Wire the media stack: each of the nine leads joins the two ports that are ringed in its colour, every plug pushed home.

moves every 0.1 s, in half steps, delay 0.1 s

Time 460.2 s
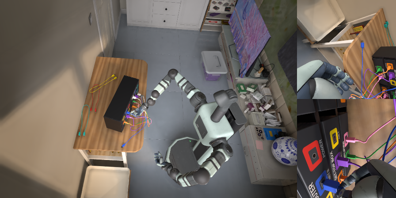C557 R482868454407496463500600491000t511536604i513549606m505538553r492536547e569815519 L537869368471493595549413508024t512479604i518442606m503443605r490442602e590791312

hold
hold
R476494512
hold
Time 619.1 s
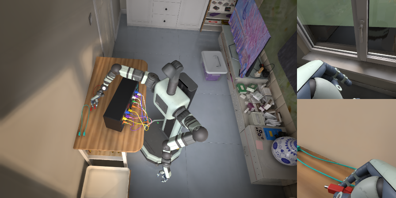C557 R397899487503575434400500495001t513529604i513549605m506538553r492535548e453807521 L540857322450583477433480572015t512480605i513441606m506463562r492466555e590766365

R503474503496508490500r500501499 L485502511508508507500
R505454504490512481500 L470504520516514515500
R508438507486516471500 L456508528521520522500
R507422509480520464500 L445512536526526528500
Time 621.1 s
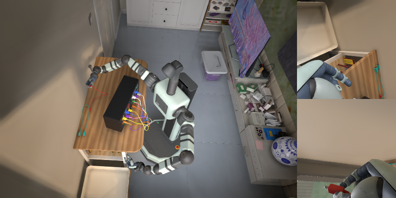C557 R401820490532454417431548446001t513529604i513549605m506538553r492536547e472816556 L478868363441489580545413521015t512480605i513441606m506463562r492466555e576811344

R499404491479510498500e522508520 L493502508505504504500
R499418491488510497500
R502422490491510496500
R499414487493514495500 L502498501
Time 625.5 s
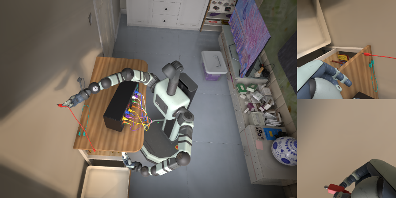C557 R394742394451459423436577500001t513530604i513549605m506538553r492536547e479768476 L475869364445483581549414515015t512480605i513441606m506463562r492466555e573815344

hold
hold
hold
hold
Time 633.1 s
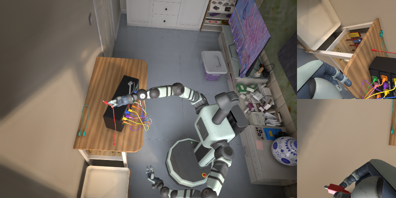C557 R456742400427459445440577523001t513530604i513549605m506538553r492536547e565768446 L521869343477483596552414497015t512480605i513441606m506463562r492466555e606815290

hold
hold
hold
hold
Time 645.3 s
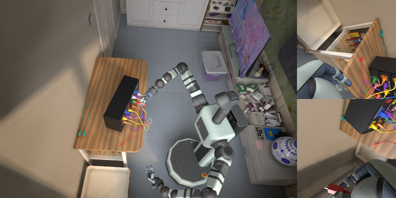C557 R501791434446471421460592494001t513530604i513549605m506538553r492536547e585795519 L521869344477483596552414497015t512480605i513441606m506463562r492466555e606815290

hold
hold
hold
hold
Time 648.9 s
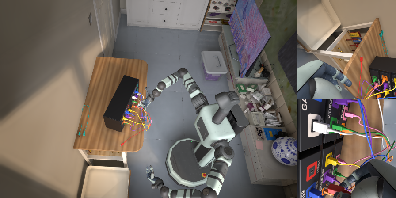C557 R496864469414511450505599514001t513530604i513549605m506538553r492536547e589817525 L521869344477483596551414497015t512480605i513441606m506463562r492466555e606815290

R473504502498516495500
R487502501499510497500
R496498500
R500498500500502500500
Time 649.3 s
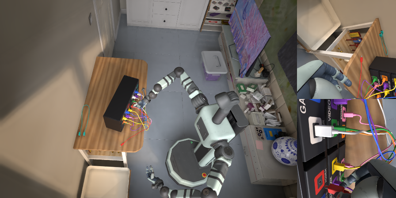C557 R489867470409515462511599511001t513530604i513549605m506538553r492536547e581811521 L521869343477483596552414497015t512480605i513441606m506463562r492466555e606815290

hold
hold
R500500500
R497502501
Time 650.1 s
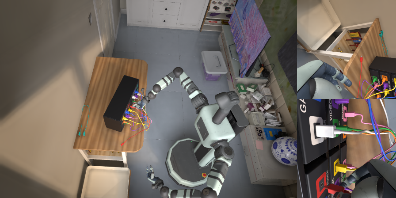C557 R487868470408514463511599511001t513530604i513549605m506538553r492536547e579810520 L521869343477483596552414497015t512480605i513441606m506463562r492466555e606815290

R499502502502500501500
hold
hold
R501498498499500502500
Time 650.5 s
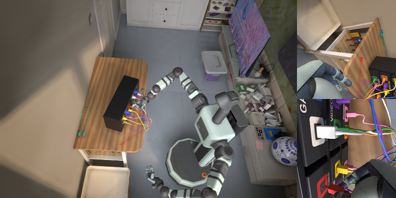C557 R486869470408514464511599511001t513530604i513549605m506538553r492536547e579810519 L521869344477483596552414497015t512480605i513441606m506463562r492466555e606815290

R499498497
R498498499
R496498500
R495498502
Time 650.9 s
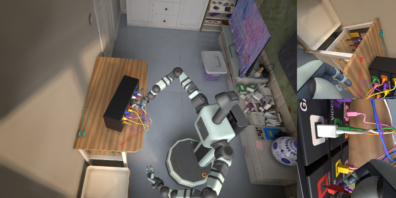C557 R485869470408513464510599511001t513530604i513549605m506538553r492536547e578810519 L521869343477483596552414497015t512480605i513441606m506463562r492466555e606815290

R495496502
R494496504
R491494505
hold
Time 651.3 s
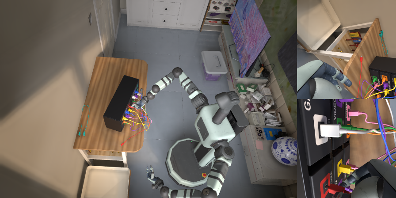C557 R484869470408513464510599511001t512530604i513549605m506538553r492536547e578809519 L522869343477483596552414497015t512480605i513441606m506463562r492466555e606815290

hold
hold
R492496503t503522491i504478490m500500501
R489496506t505528487i506472485
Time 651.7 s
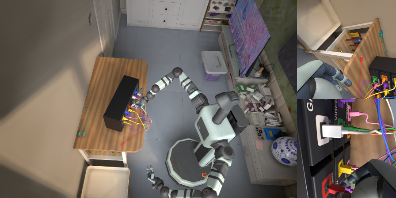C557 R484868471408514463510599511001t512530604i513549605m506538553r492536547e577809518 L522869343477483596552414497015t512480605i513441606m506463562r492466555e606815290

R486494507t505528486i506472484
R484492507t506528486i506471484
R482492508t506528486m500500499
R483492506
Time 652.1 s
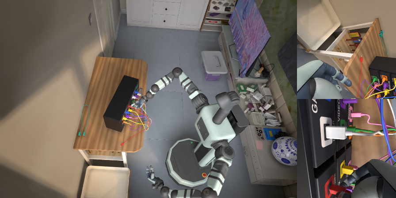C557 R482868472408514463511599511000t510531603i513549605m506538553r492536547e577809518 L522869343477483596552414497015t512480605i513441606m506463562r492466555e606815290

R485490505
hold
R488492504500502504500
hold
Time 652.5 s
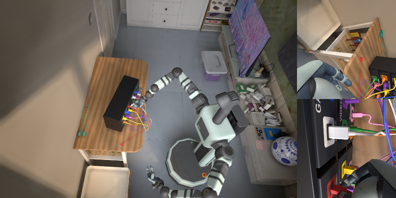C557 R482868472408514463511599511000t508532603i513550606m506538552r492536547e576808517 L522869343477483596552414497015t512480605i513441606m506463562r492466555e606815290

hold
hold
R493496501
R499498497
R503500497
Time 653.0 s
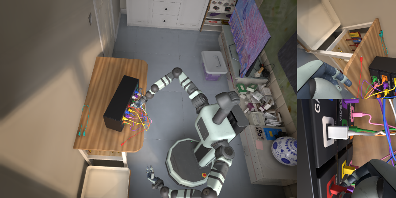C557 R482868472408514464510599511000t509532603i513549605m506538552r492536547e576809518 L522869343477483596552414497015t512480605i513441606m506463562r492466555e606815290

R506500496
R508500497
R509500495
hold
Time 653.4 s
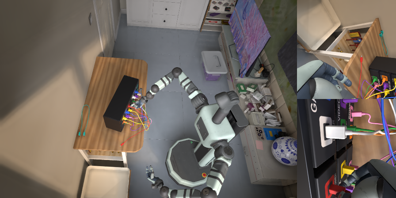C557 R482869471408513464510599511000t510531604i513549605m506538552r492536547e577809518 L521869344477483596551414497015t512480605i513441606m506463562r492466555e606815290

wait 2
Rt505526488i505473486m500500501r500500501
Rt503513495i502486494m500498503r500499504
Rt503496500i500502499m499499505
Rt502491501i499508500m499499505r500497506
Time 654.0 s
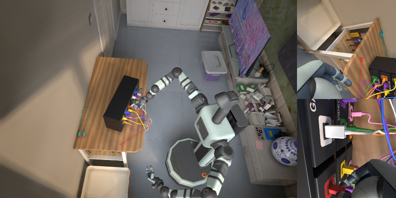C557 R483869471407513464509599511000t511530604i513549605m506537554r492535549e577809518 L521869344477483596552414497015t512480605i513441606m506463562r492466555e606815290

Rt502490501i499509500m500500504r500499506
R506498500t501492500i499508500m500500502
Rt500497500i500503500m500500502
Rm500500502
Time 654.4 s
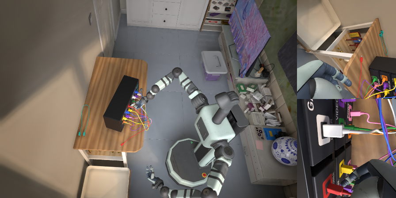C557 R483869471408513464509599511013t513522605i513557605m505537559r492534555e577809518 L522869343477483596552414497015t512480605i513441606m506463562r492466555e606815290

Ri500499500
R504498500m500500502
R513494501m500500502
R525490503
R538484507
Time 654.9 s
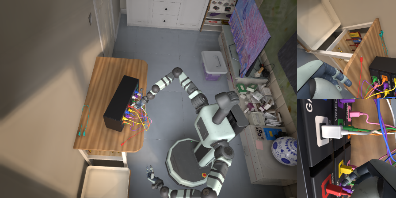C557 R484869471408513464510599511014t513521605i513558605m505536561r492534556e578810519 L521869343477483596552414497015t512480605i513441606m506463562r492466555e606815290

R552478506502498501500
R559468498505494498500
R560458485510490496500
R552454467519484495500
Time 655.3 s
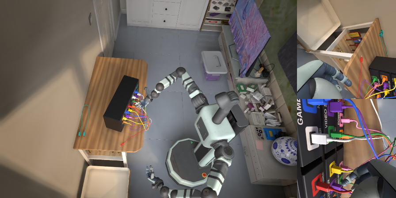C557 R495864472408514462510599513013t513521605i513558605m505536562r492534556e587814524 L521869344477483596552414497015t512480605i513441606m506463562r492466555e606815290

R539452447529478492500
R524458430536472491500
R511466418540470492500
R500480414543470494500
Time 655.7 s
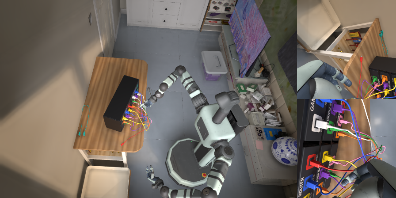C557 R503855461416527452511593534013t513521605i513558605m505536562r492534556e582804520 L521869344477483596552414497015t512480605i513441606m506463562r492466555e606815290

R490494412545472495500
R482508411545472496500
R474520410543472500500
R469532412544470503500
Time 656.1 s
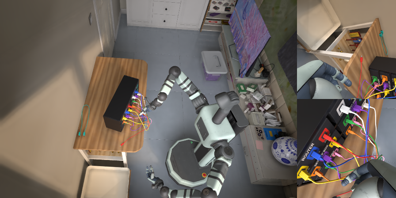C557 R502854442429547448504576564013t513521605i513558605m505536562r492534556e565785497 L521869343477483596552414497015t512480605i513441606m506463562r492466555e606815290

R465540415545468505500
R462550424542468508500
R459558432540468512500
R457566442537466515500
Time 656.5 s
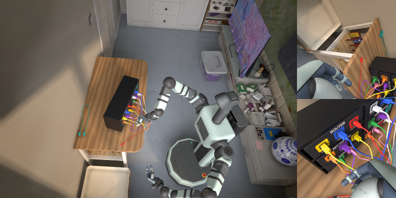C557 R494864423438562451484551585013t513521605i513558605m505536562r492534556e553783467 L521869343477483596552414497015t512480605i513441606m506463562r492466555e606815290

R455574452534464518500
R452582463530462521500
R451590476528460522500
R454588486521462522500
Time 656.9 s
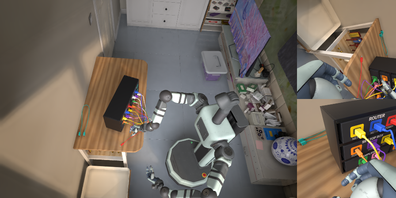C557 R482883411443568453452520586013t513521605i513558605m505536562r492534556e546800445 L521869343477483596552414497015t512480605i513441606m506463562r492466555e606815290

R457580494516466519500
R466564499512474518500
R477544504507482514500
R490524504503488508500
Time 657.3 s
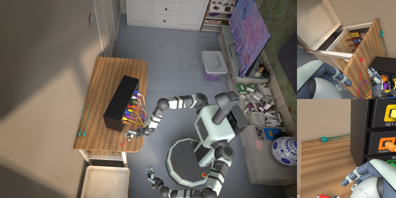C557 R474898408446566449434503575013t513521605i513558605m505536562r492534556e545811442 L521869343477483596552414497015t512480605i513441606m506463562r492466555e606815290

hold
R501500503
hold
R501498503
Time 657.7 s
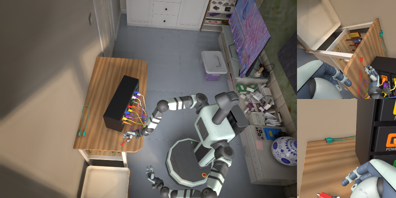C557 R473901408446565447430500571013t513521605i513558605m505536562r492534556e545814441 L522869343477483596552414497015t512480605i513441606m506463562r492466555e606815290

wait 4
R500500506
hold
hold
hold
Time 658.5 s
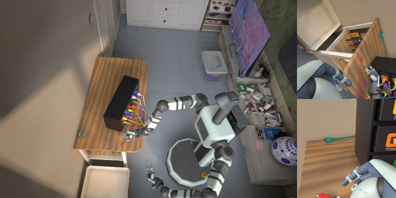C557 R472902409446565447430500571013t513521605i513558605m505536562r492534556e545814441 L521869343477483596552414497015t512480605i513441606m506463562r492466555e606815290

R495502496
R489510489500502500500
R482520480500504500500
R479528478500506500500
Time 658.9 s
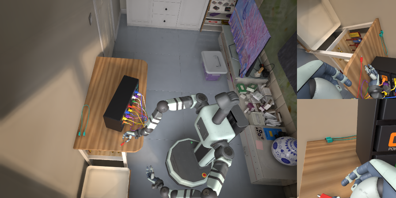C557 R471903408446565447430500572013t513521605i513558605m505536562r492534556e545816440 L522869343477483596552414497015t512480605i513441606m506463562r492466555e606815290

R486530486
R496530494
R500522500
R501516503
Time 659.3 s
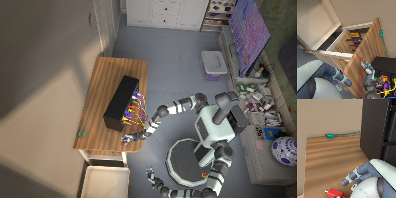C557 R467909404444566449432500574013t513521605i513558605m505536562r492534556e546826436 L521869343477483596552414497015t512480605i513441606m506463562r492466555e606815290

R501510503
R502506501
hold
hold
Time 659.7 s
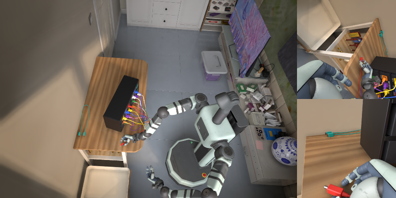C557 R467911404444565449432500574013t514521605i513557605m505536562r492534556e547829435 L522869343477483596552414497015t512480605i513441606m506463562r492466555e606815290

Rt499502500i500499500
Rt499508498i501493499m500500499r500500499
Rt500514496i502487497m500500497r500500497
Rt500516496i502486496
Rt499508498i500493498m500500497
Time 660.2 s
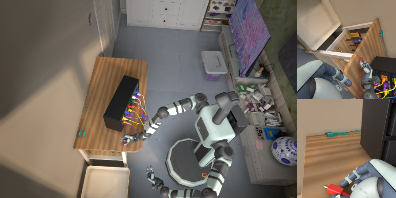C557 R467912404444565449432500574005t514527603i514552604m505536561r492534555e547829435 L522869343477483596552414497015t512480605i513441606m506463562r492466555e606815290

Rt498500500i499501500m500500497r500500498
Rt498495501i499505501r500500498
Rt499500500i500500501r500501498
R504502501t500506499i501494499
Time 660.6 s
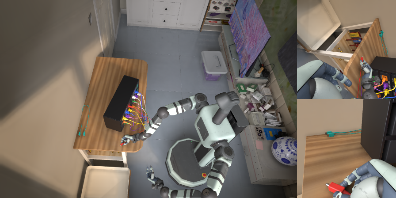C557 R467912404444565449432500574003t514528603i513551604m505537557r492534552e547829435 L522869343477483596552414497015t512480605i513441606m506463562r492466555e606815290

R504502500t500511497i501489497m500501498r500501498
Rt500512497i501489496m500500498r500500498
Rm500500498r500500498
Ri502489496m500500498r500501498
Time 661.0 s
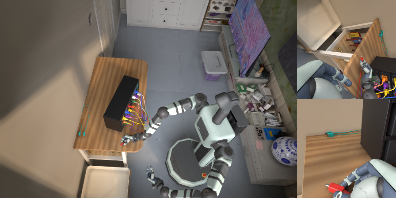C557 R467912404444565449432499574001t514530603i513550604m506537555r492535549e547829435 L521869343477483596552414497015t512480605i513441606m506463562r492466555e606815290

Rt500511496i502488496
hold
Rm500501499r500500499
hold
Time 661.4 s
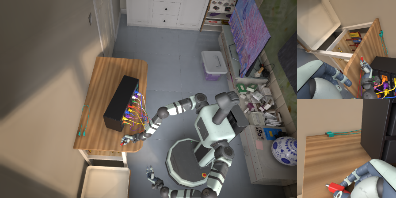C557 R467912404444565449432500574000t514531603i513550604m506537554r492536548e547829435 L522869343477483596552414497015t512480605i513441606m506463562r492466555e606815290

hold
R504498501
R504490501
R502478501
R501464503t500507498i501492498
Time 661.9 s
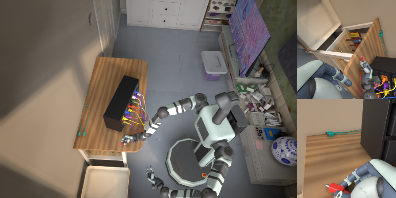C557 R467911404444566449432500574001t513531603i513550605m506538553r492536547e547828435 L521869343477483596552414497015t512480605i513441606m506463562r492466555e606815290

R503454503t500503499i501496499
R501456503m500500501
R501468503r500500501
R501482503i500495498
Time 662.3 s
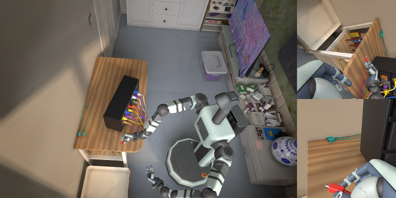C557 R467903404444565449432500574002t513530604i513551605m506538553r492536547e546820437 L522869343477483596552414497015t512480605i513441606m506463562r492466555e606815290

hold
hold
R506498502
R512492503497498503500
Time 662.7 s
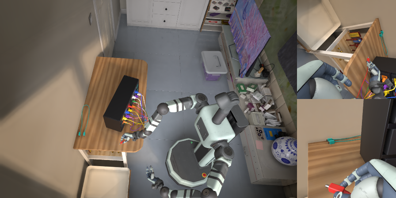C557 R467901404444566449432500574002t513530603i513551605m506538554r492536548e546818437 L521869343477483596552414497015t512480605i513441606m506463562r492466555e606815290

R521484506492494503500
R537472511487486506500
R552458515483480510500
R568448519477476510500
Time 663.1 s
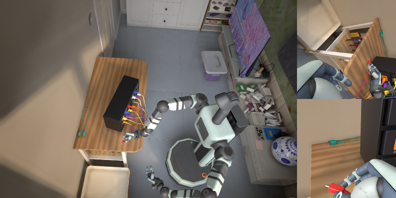C557 R472897404446561443428502570002t513530603i513551605m506538554r492536548e545812441 L521869343477482596552414497015t512480605i513441606m506463562r492466555e606815290

R575444522474476507500t500506499i501494499
R577442529471476501500t500508498i501492498
R573442532471478497500t501510497i502490497m500500499r500500499e519438506
R568442540473482491500t501511496i502488496
